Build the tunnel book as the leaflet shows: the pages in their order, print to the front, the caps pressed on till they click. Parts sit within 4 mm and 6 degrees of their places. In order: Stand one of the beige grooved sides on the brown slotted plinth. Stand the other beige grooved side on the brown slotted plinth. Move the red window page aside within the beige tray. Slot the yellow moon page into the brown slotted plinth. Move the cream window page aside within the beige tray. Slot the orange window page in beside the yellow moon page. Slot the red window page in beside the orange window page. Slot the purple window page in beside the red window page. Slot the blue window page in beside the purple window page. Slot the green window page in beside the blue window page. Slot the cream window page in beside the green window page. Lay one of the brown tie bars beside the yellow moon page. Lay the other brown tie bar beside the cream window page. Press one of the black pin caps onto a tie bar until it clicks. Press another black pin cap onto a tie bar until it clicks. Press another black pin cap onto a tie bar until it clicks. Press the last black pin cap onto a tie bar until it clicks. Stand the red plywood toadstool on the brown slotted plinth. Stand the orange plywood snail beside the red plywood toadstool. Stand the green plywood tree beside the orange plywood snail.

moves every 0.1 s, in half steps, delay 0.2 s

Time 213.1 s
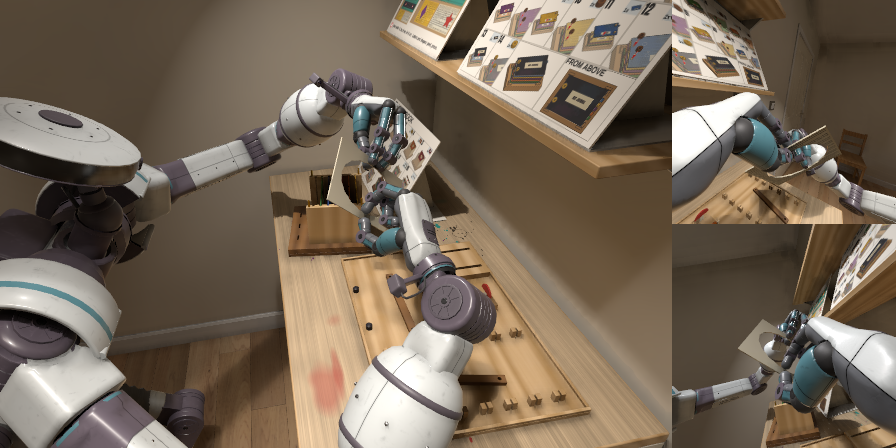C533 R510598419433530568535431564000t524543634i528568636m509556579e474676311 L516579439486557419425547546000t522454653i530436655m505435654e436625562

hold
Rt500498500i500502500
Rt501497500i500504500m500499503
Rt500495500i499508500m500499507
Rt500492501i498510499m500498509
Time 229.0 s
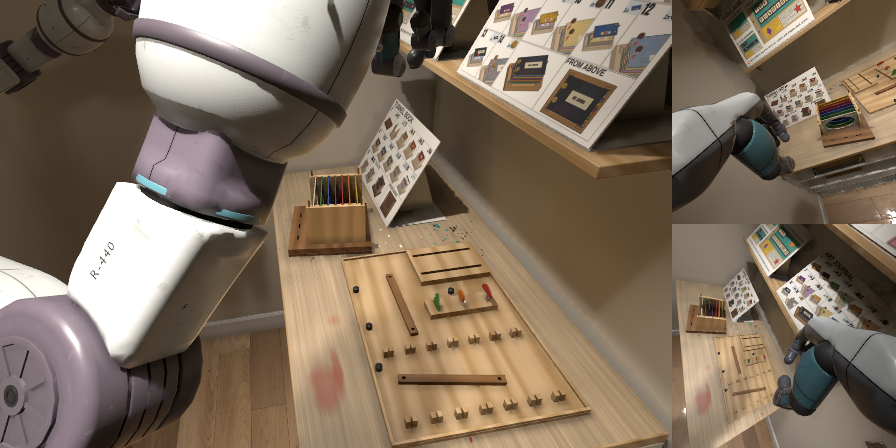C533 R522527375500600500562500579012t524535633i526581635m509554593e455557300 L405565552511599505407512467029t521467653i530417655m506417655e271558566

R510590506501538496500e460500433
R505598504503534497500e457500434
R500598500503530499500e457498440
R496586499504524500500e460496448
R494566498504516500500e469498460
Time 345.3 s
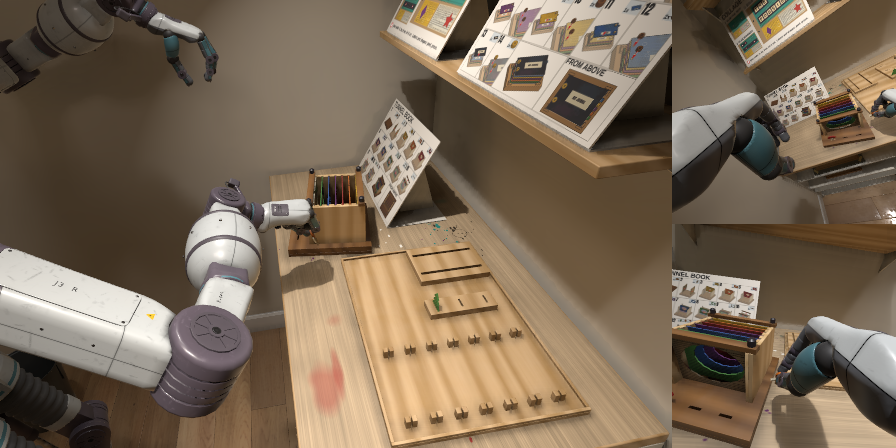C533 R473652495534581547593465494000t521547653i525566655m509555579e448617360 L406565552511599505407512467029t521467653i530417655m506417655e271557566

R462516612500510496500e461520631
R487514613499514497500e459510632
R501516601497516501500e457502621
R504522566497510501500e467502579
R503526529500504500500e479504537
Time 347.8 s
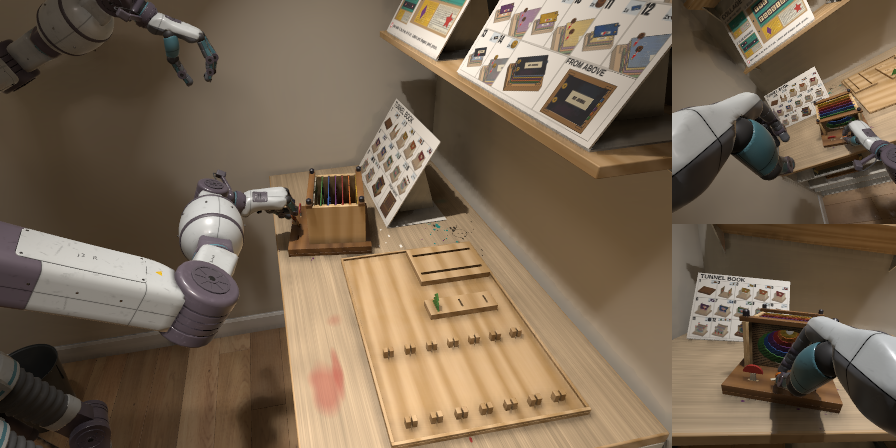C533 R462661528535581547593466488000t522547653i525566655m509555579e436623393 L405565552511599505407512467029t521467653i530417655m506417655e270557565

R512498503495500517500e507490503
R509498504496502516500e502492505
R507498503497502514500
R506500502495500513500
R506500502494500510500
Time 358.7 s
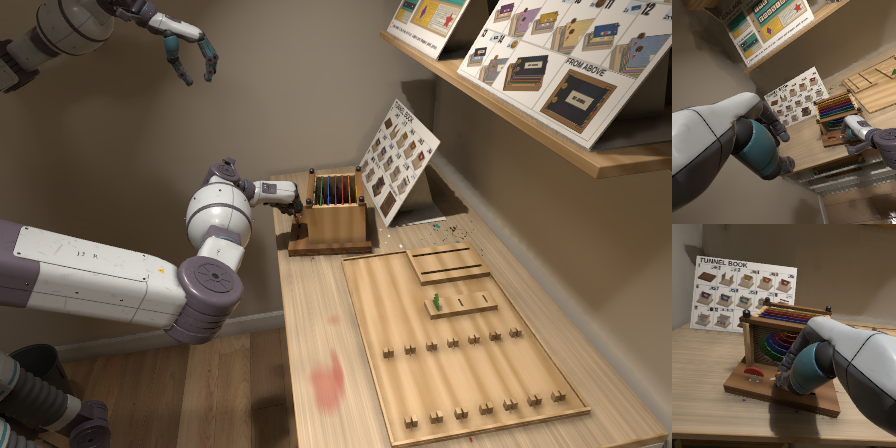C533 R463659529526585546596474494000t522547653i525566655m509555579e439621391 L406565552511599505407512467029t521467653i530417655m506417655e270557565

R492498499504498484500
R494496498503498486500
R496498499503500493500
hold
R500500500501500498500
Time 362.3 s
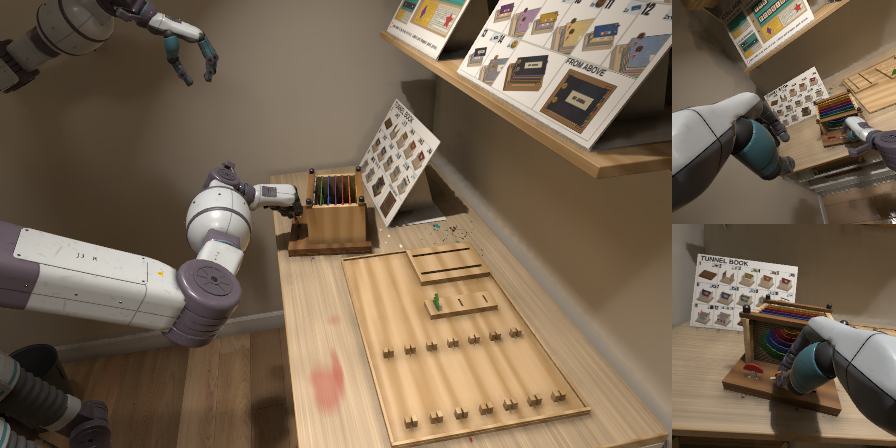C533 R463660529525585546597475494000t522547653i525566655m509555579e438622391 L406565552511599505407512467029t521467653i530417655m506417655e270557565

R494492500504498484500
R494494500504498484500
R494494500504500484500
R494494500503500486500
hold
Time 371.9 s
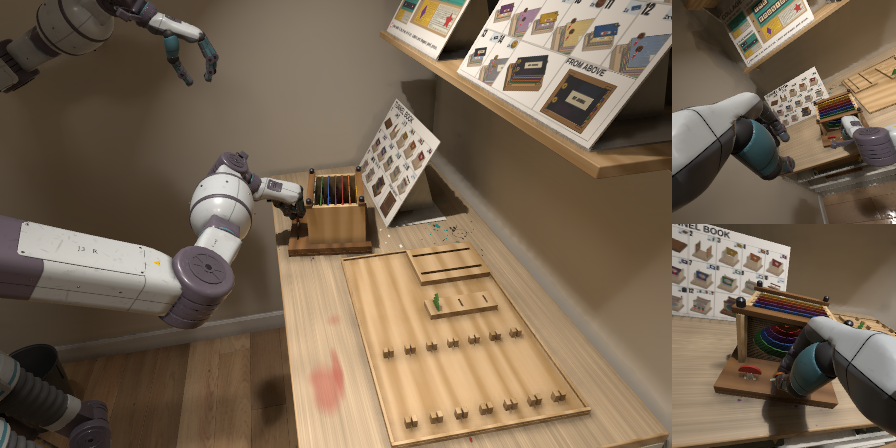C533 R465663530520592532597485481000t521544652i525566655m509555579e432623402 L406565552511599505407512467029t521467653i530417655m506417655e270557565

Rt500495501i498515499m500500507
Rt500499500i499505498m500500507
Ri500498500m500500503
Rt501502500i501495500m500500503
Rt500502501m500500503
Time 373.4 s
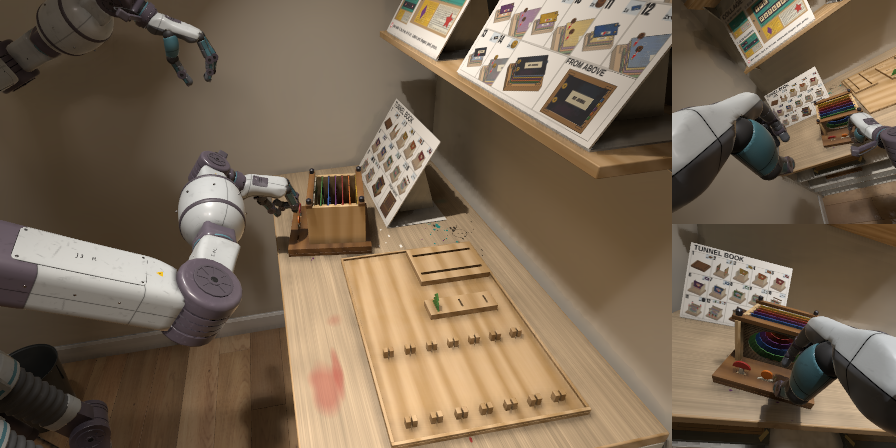C533 R459653516524590535596473503019t521531653i523585655m509555593e442621382 L405565552511599504407512467029t521467653i530417655m506417655e270557565

R531488394491452475500t500499500e549448339
R543492397489456474500e539440348
R559494401486464475500e528436365
R572498406484472476500e518436383
R579498409484476476500e511438395
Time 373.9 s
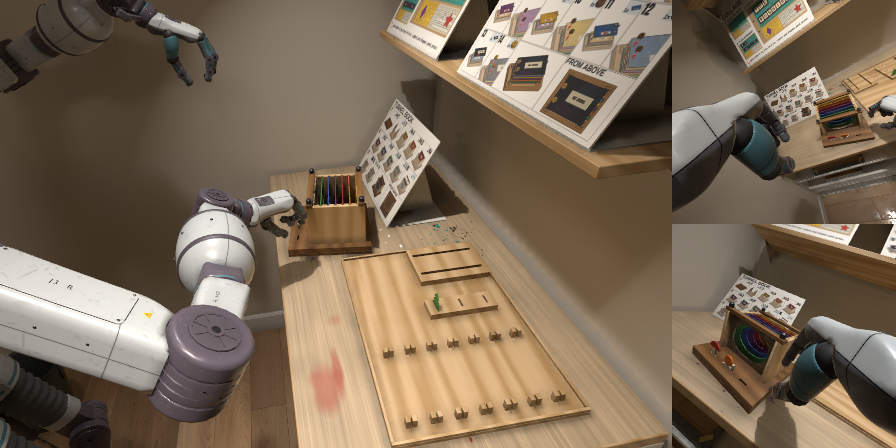C533 R470650489531587538577454543020t521530653i523586655m509555593e454607343 L405565552511599505407512467029t521467653i530417655m506417655e270557565

R582500412482476476500e508438404
R584498417480474475500e504436413
R591494422478472474500e503430422
R594494425475468475500e503426432
R597494429473466476500e503424443
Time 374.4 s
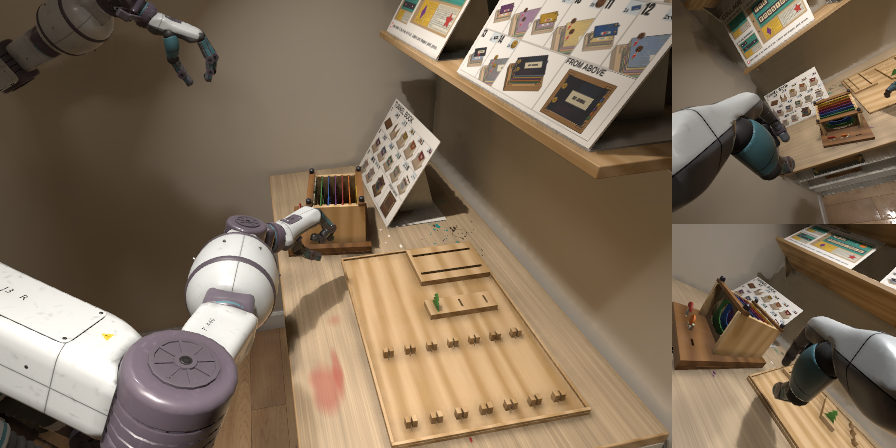C533 R492649466545584531552448568020t521530653i523586655m509555593e456590318 L406565552511599505407512467029t521467653i530417655m506417655e270557565

R600492432473464476500e504422457
R602498437471464476500e510422476
R606508445470466477500e516422502
R608520456469468481500
R610528466468472483500
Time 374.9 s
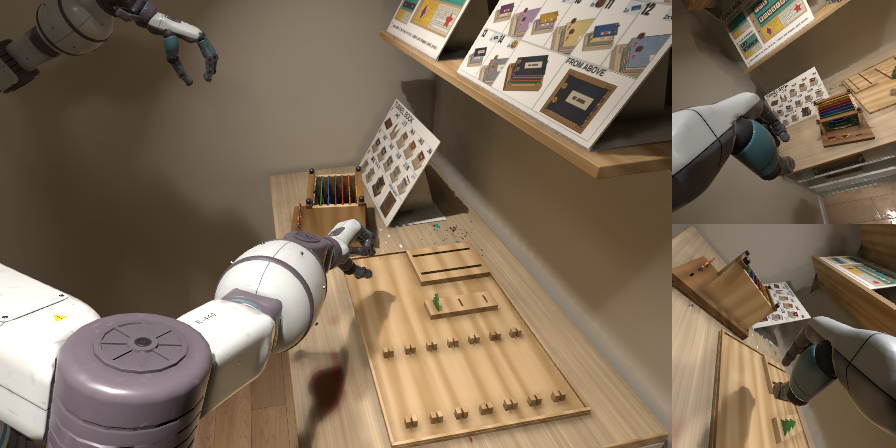C533 R520649448555579525514462591020t521530653i523586655m509555593e458570310 L405565552511599505407512467029t521467653i530417655m506417655e270557565

R603540474467476485500
R596538480468480488500
R581528485474484490500
R558520489481490493500
R533514492489494496500
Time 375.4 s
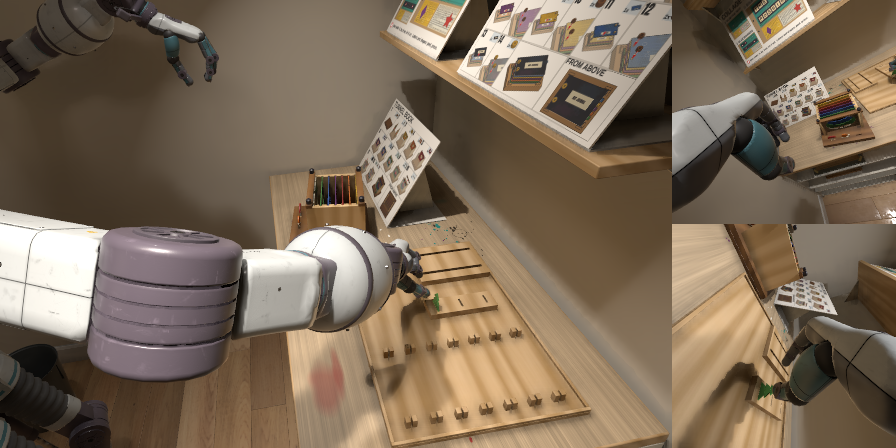C533 R547657441562577517489488599020t521530653i523586655m509555593e465557327 L406565552511599505407512467029t521467653i530417655m506417655e271557565

R512504496494498498500
hold
hold
hold
hold
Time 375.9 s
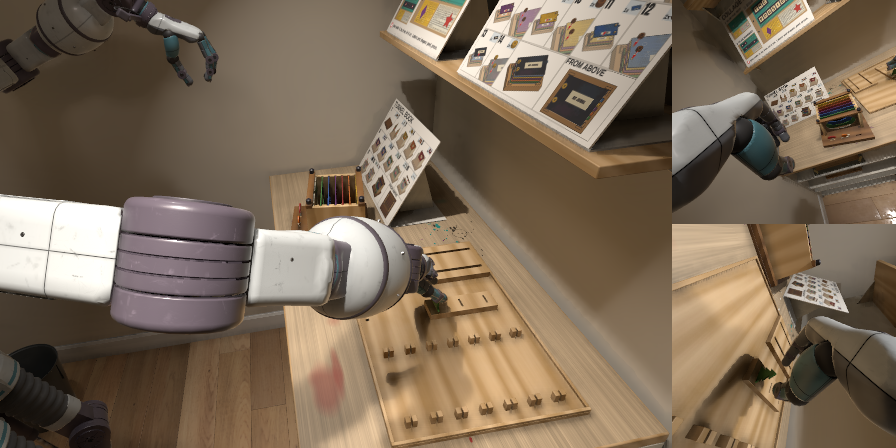C533 R551659440563576514486493599020t521530653i523586655m509555593e466555332 L406565552511599505407512467029t521467653i530417655m506417655e270557565

hold
hold
R502516501497504501500
R503530503495506502500
R503534503497504503500
R501528503
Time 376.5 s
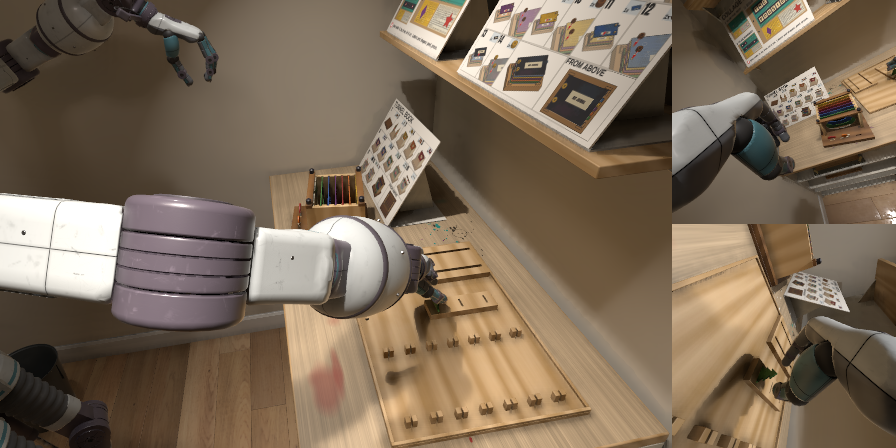C533 R551661440563577512488495599020t521530653i523586655m509555593e466556335 L405565552511599505407512467029t521467653i530417655m506417655e270557565

R498518499
hold
hold
R500500500t500502500i500497500
Rt500506500i500494500
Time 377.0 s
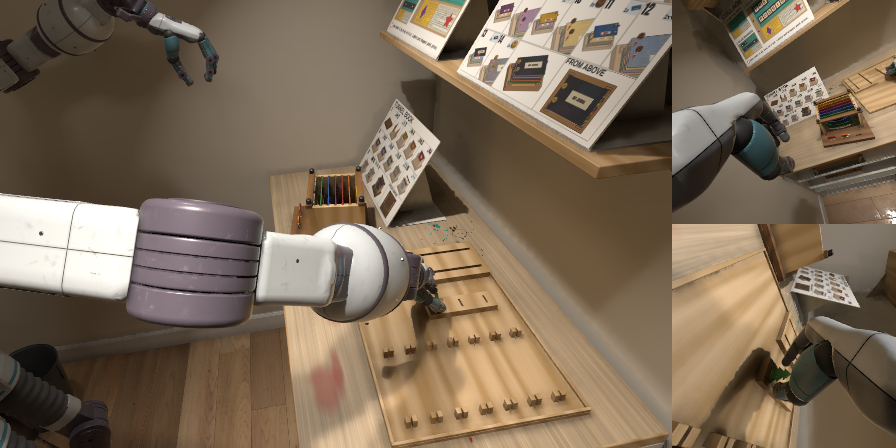C533 R551666440562577511489495599020t521530653i523586655m509555593e466558336 L406565552511599505407512467029t521467653i530417655m506417655e270557565

hold
Rt500505500i501494500
Rt500504500i501494500
Rt500504500i501494500
Rt500504500i501494500
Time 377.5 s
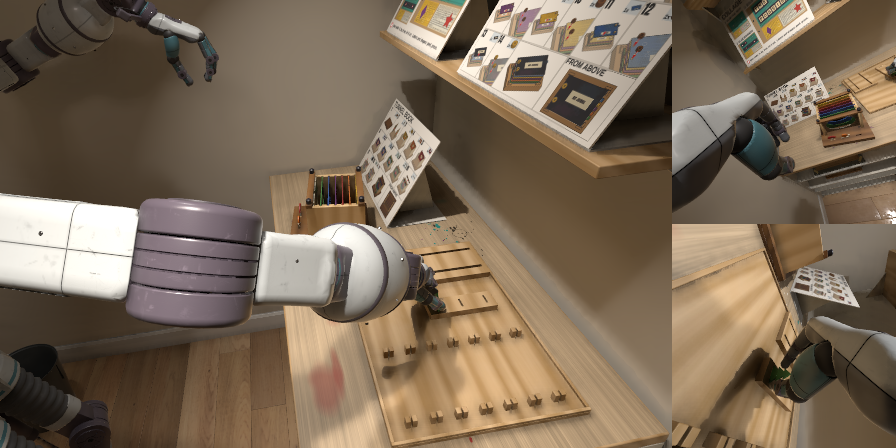C533 R551666440562577511489495599010t521536653i523579655m509555593e466559336 L406565552511599505407512467029t521467653i530417655m506417655e270557565

Rt500502499i500497499
Rt501506498i501494498m500500498
Rt501510497i501490496m500499496
hold
Rt501511497i502489497m500500496
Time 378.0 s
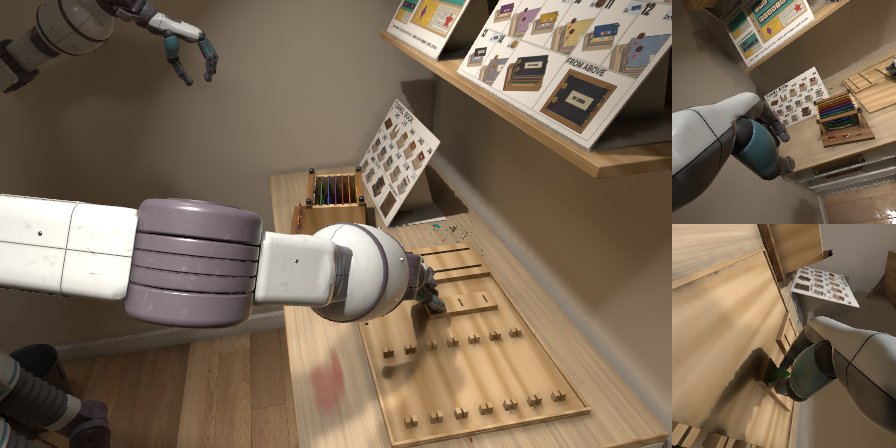C533 R551666440562577511489495599007t522538653i524575655m509555592e466559336 L406565552511599505407512467029t521467653i530417655m506417655e270557565

Ri502490497m500500496
Rm500500496
Rm500500496
hold
Rm500500496
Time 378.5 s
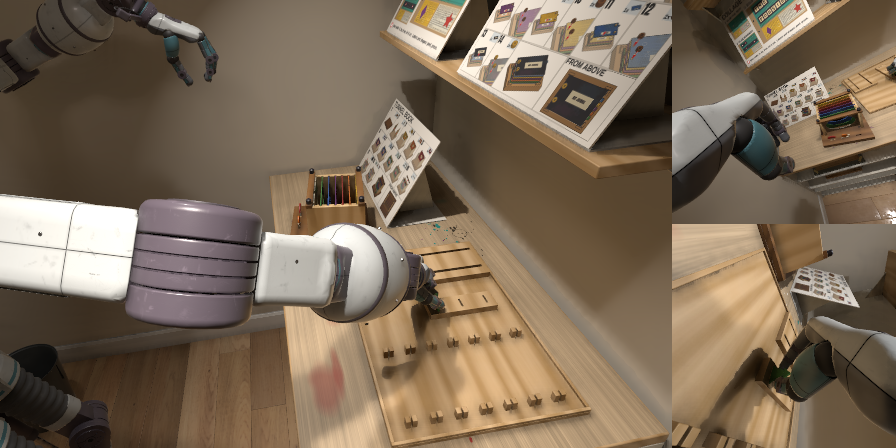C533 R551666440562577511489495599005t522539653i524575655m509554586e466559336 L406565552511599505407512467029t521467653i530417655m506417655e270557565

R500496500
R500482500m500500496
R497464501
R485458511502502501500t501509498m500501498
R466466527506502502500
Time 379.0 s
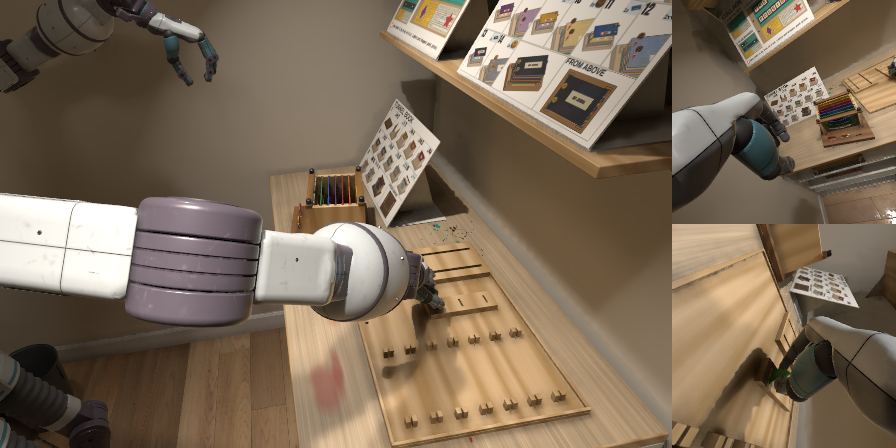C533 R551664441562577511489495599005t522539653i524575655m509554580e467555335 L406565552511599505407512467029t521467653i530417655m506417655e270557565

R442482550509500504500
R422494568514500503500
R410500574517502505500
R410500574517502505500
R409498572517502505500e494556493
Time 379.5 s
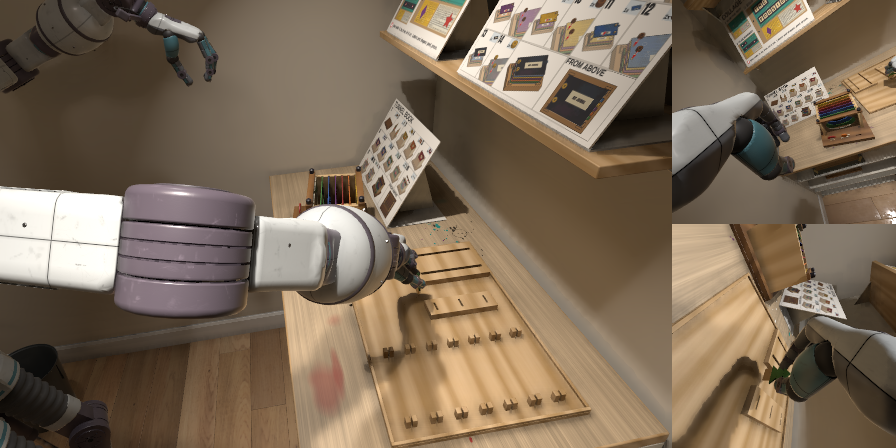C533 R536658453560578517490487599006t521539653i524575655m509555579e466558332 L406565552511599505407512467029t521467653i530417655m506417655e270557565

R406500570516502504500e493558497
R400504562514502503500e492558499
R395506553512502503500e493554502
R391510543507504503500e493546506
R388510538505504504500e495536513
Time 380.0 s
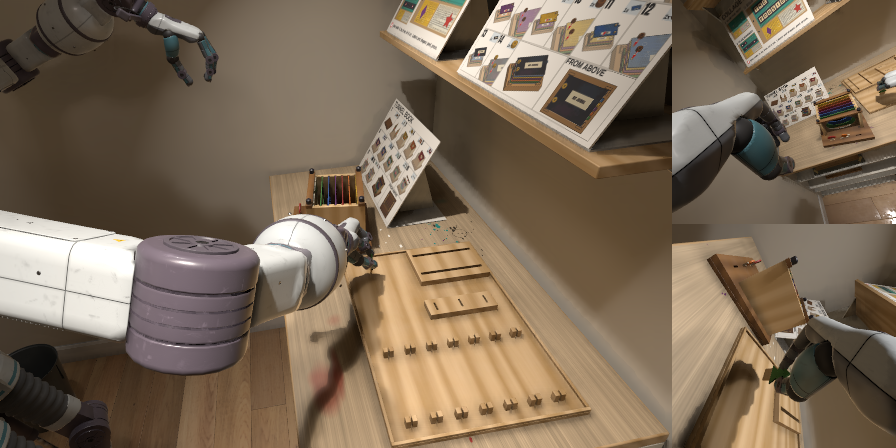C533 R510658471557578525494473596006t521539653i524575655m509555579e464571333 L406565552511599505407512467029t521467653i530417655m506417655e270557565

R391504543503504508500e500520528
R394502551499504513500e507506548
R405492566496502520500e511486569
R419484580494500526500e515468588
R434480590491500529500e514448607
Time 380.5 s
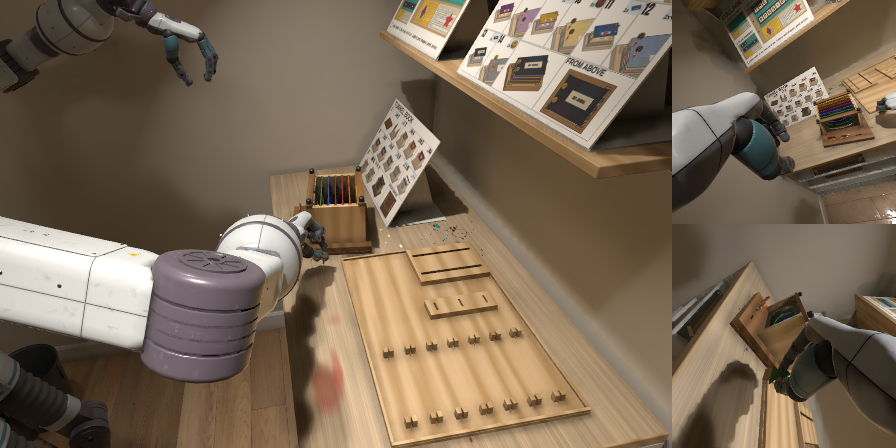C533 R481660484552582525500470596006t521539653i524574655m509555579e465575343 L406565552511599505407512467029t521467653i530417655m506417655e271557565

R450486594488500530500e511438620
R485488597484498524500e502422632
R513506587483498517500e490420634
R521512560487498510500e489450594
R511522528e492488548
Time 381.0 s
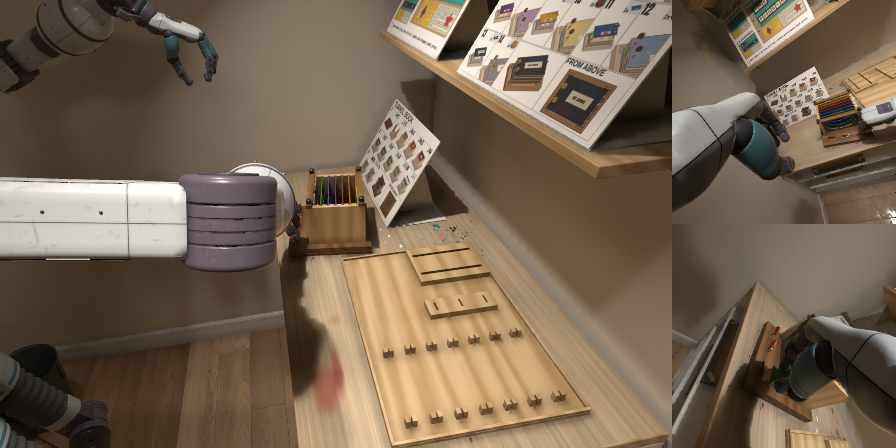C533 R468657508531594516506482598006t521539653i524574655m509555579e466558376 L406565552511599505407512467029t521467653i530417655m506417655e271557565

R503520503t502510497e496508516
R503500499500500500500e500504500
Re501502498
hold
hold
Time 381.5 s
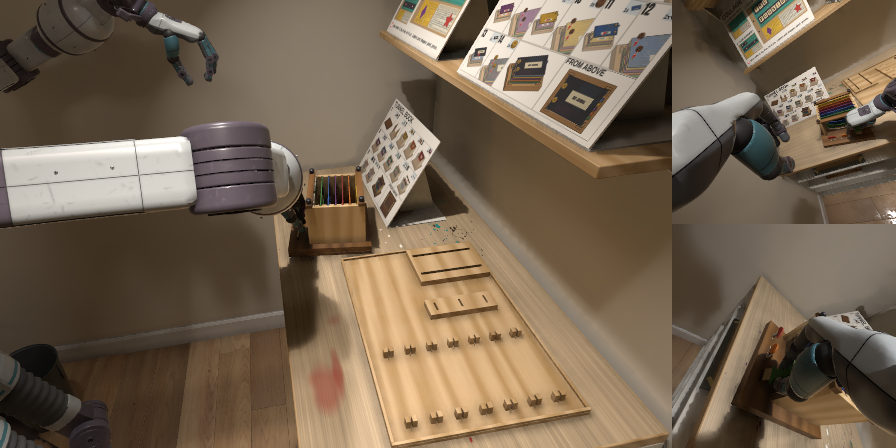C533 R470660514527595512506486599006t522539653i524575655m509555579e465557382 L406565552511599505407512467029t521467653i530417655m506417655e271557565

hold
R501502498
hold
hold
hold
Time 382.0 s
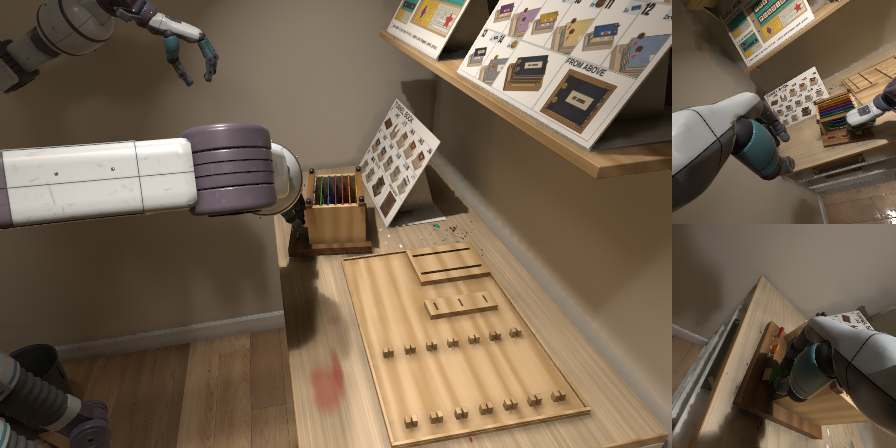C533 R470660514528595512506486599006t522539653i524575655m509555579e465557382 L406565552511599505407512467029t521467653i530417655m506417655e270557565

hold
R501506503503504503500
R501510503505506504500
R502510501
R503504499
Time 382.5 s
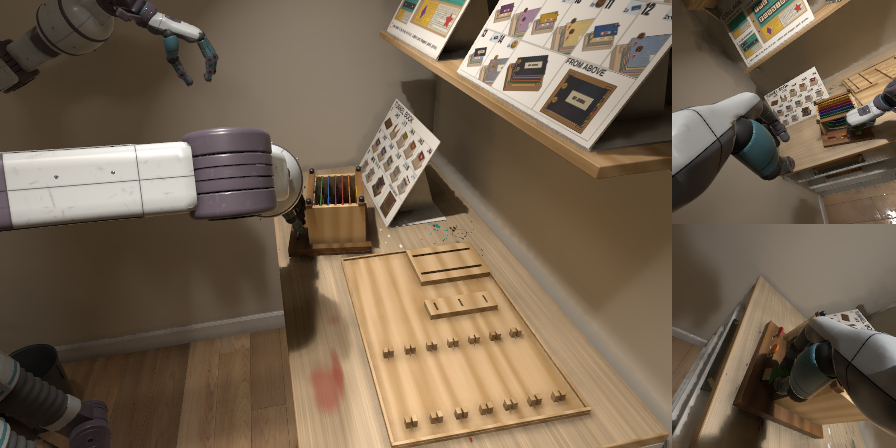C533 R470662514526596513508485599006t522539653i524575655m509555579e465560381 L405565552511599505407512467029t521467653i530417655m506417655e270557565

R504504500
R504506500
R500504500498500493500
R493502502497498486500
R488502502497498481500
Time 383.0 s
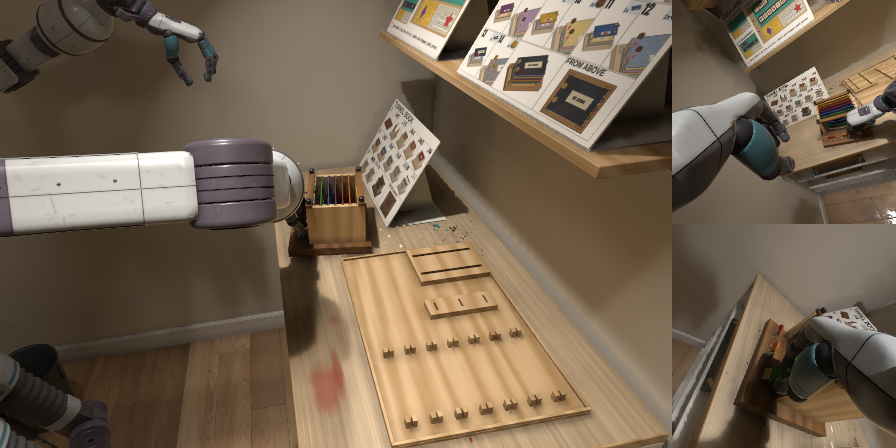C533 R471663514528595513508485598006t522539653i524575655m509555579e465561381 L406565552511599505407512467029t521467653i530417655m506417655e270557565

R488500502497498481500e496506511
R488502502497500481500e496504516
R490500503495500479500e496504516
R487506501495498481500
R490502503497498481500
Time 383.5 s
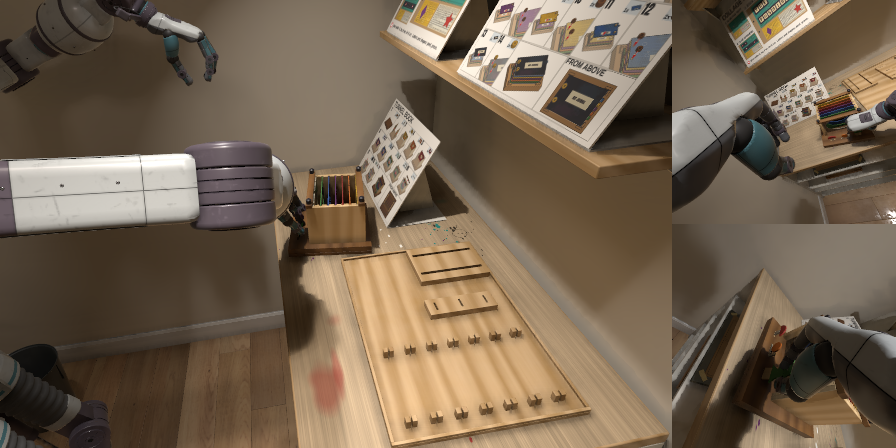C533 R469663514544589510505487599006t522539653i524575655m509555579e464564384 L406566552511599505407512467029t521467653i530417655m506417655e270557565

R490504503497500481500
R488506502497500481500
R488504502497500480500
R488506502498500482500
R493508502498500488500
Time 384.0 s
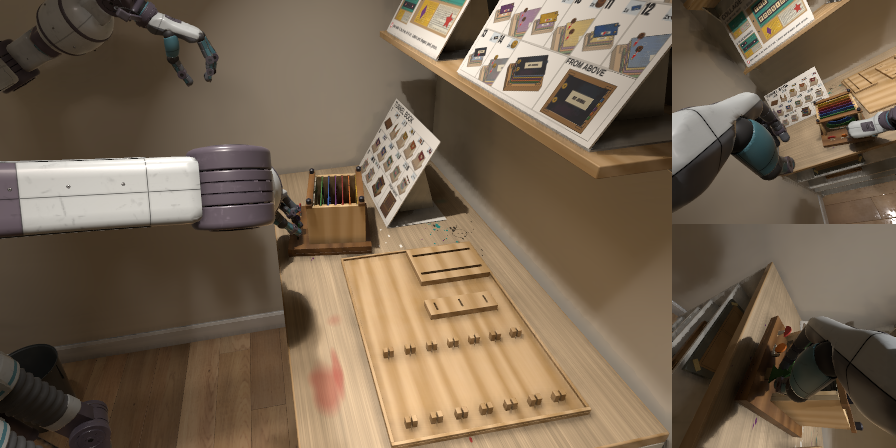C533 R467663515559580507502489599006t522539653i524575655m509555579e463566388 L406565552511599505407512467029t521467653i530417655m506417655e271557565

R500510500
R503512499
R500510500
R500504500
hold
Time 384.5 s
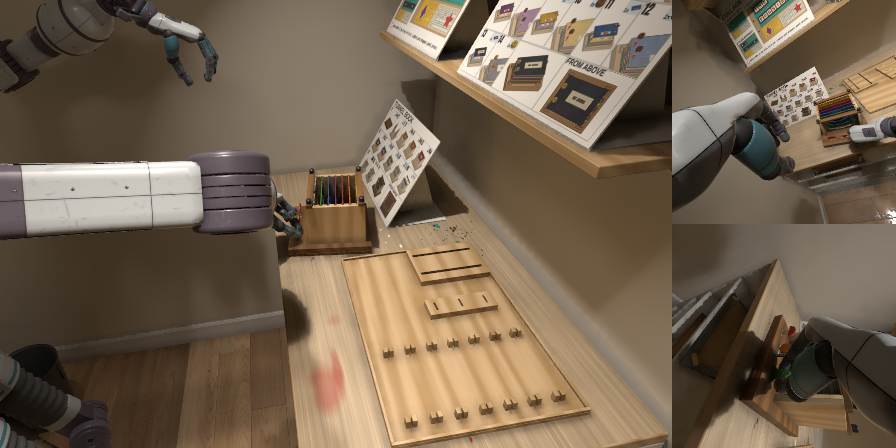C533 R466666515563577507501490600006t522539653i524575655m509555579e462569389 L406565552511599505407512467029t521467653i530417655m506417655e270557565

hold
Rt502508499i501492498
Rt500503499i500497499
Rt500499500i500501500
hold
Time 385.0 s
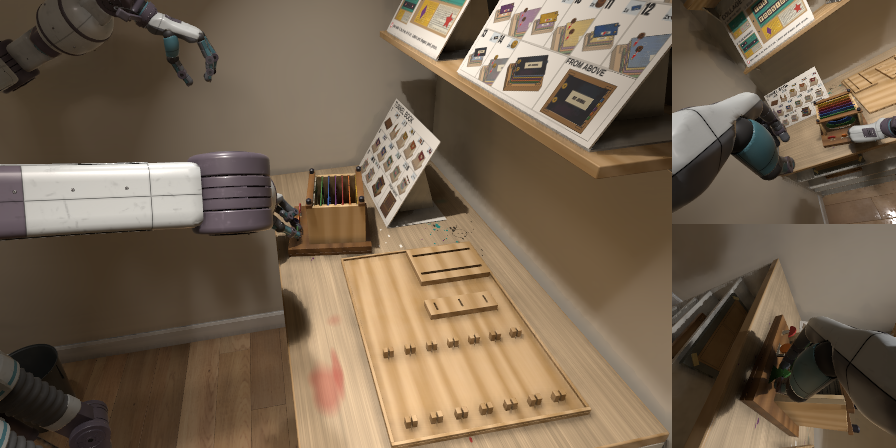C533 R466666515563577507501490600007t522538653i524575655m509555579e462569389 L406565552511599505407512467029t521467653i530417655m506417655e270557565

Rt500499500
Ri500501500
Rt501497500i500502500
Rt501496500i500504500
hold
Rt500498500i499504500m500499505
R498498499t499500500m500500507
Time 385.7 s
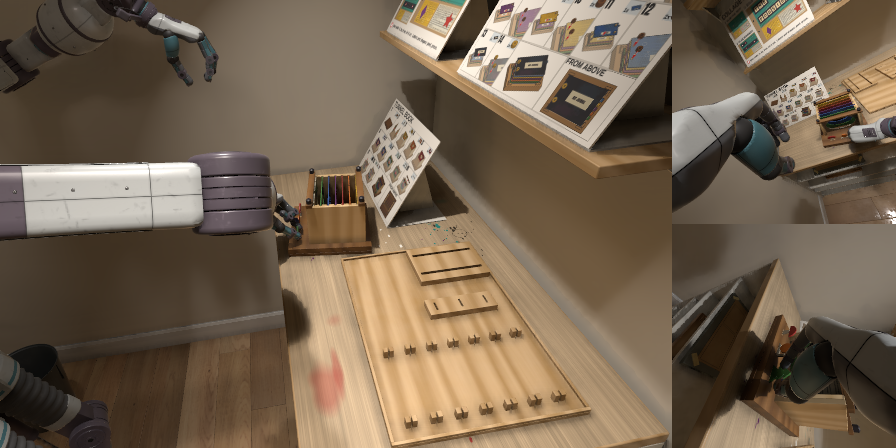C533 R466666515563577507501490600013t522534653i524579655m509555579e462569389 L406565552511599505407512467029t521467653i530417655m506417655e270557565

R489490500m500500507e501488503
R479480498m500500508e500482504
R468472498e500480504
R462468498m500499504e500480504
R464452499m500500503e503470503
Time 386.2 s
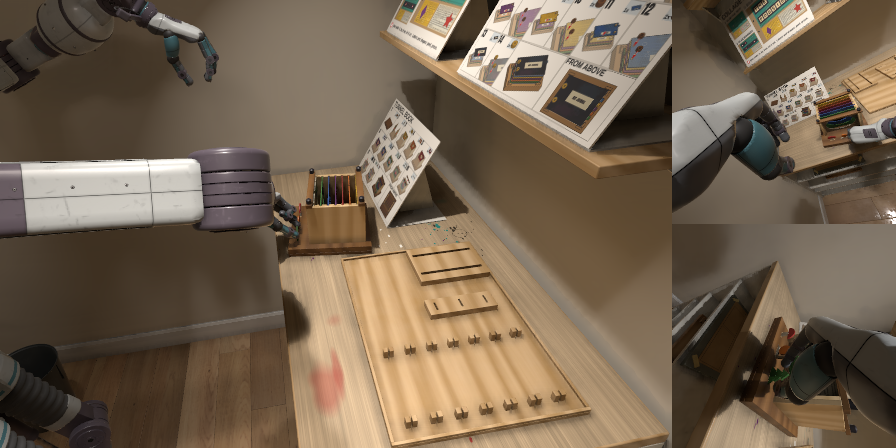C533 R463663515563577507501490599015t521534653i523583655m509554589e462566390 L406565552511599505407512467029t521467653i530417655m506417655e270557565

R472430500e506452500
R483420500e505444498
R489426500e504446495
R494438500e501456496
R496458500e501470498
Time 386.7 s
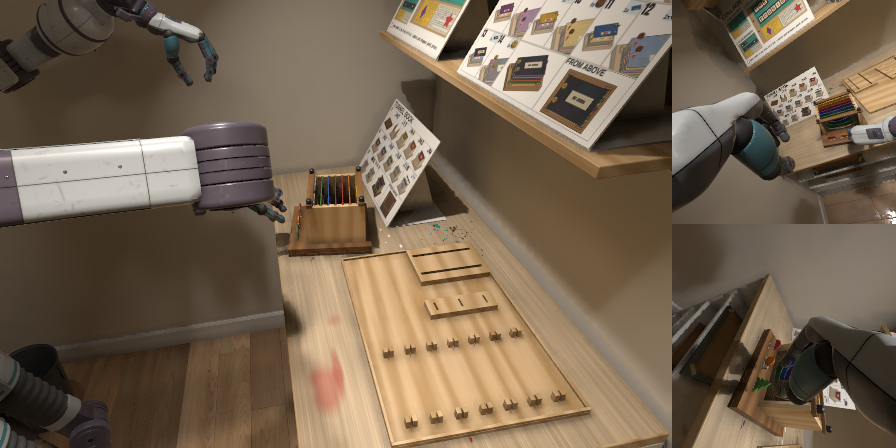C533 R455647514563577507501490599015t521534653i523583655m509554593e463554389 L406565552511599505407512467029t521467653i530417655m506417655e270557565

R497478501e500482500
hold
hold
hold
hold
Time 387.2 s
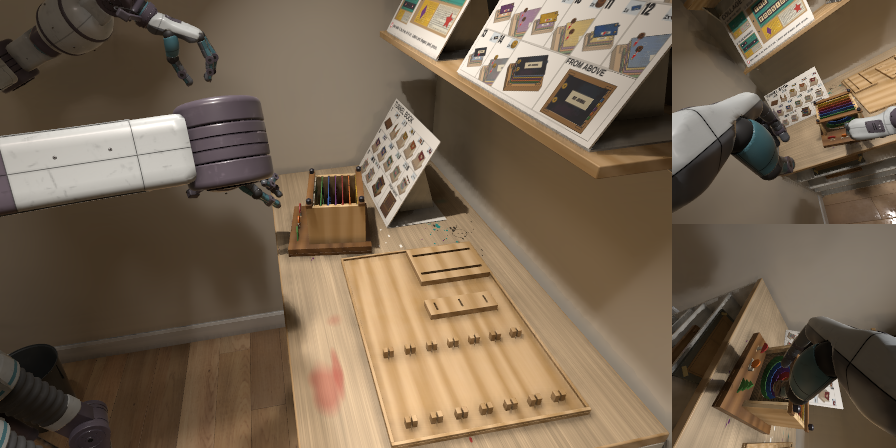C533 R454639514563577507501490599015t521534653i523583655m509554593e463550389 L406565552511599505407512467029t521467653i530417655m506417655e270557565

hold
hold
hold
hold
hold
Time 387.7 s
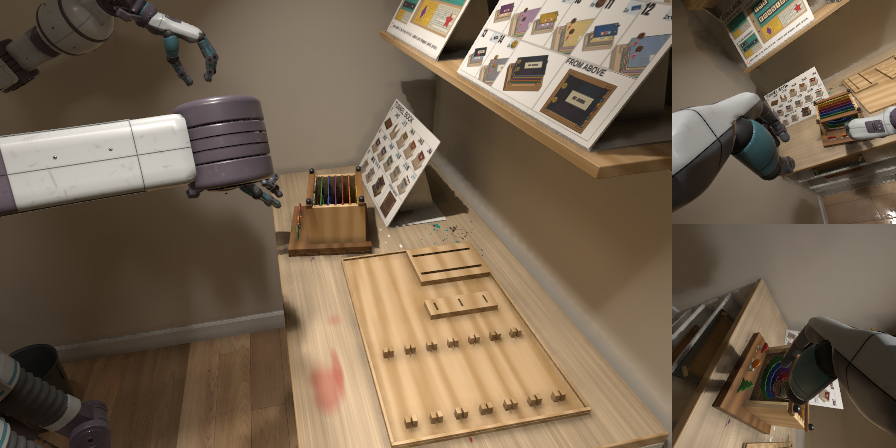C533 R454639514563577507501490600015t521534653i523583655m509554593e463550389 L406565552511599505407512467029t521467653i530417655m506417655e270557565

hold
hold
hold
hold
hold
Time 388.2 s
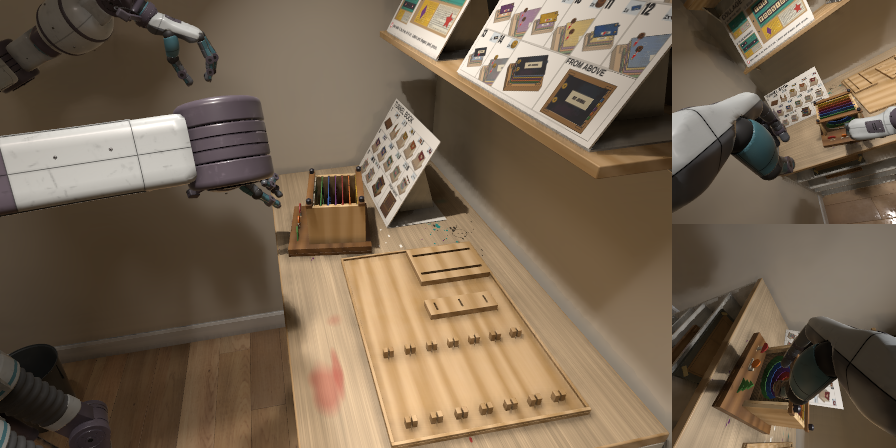C533 R454639514563577507501490600015t521534653i523583655m509554593e463550389 L406565552511599505407512467029t521467653i530417655m506417655e270557565

done
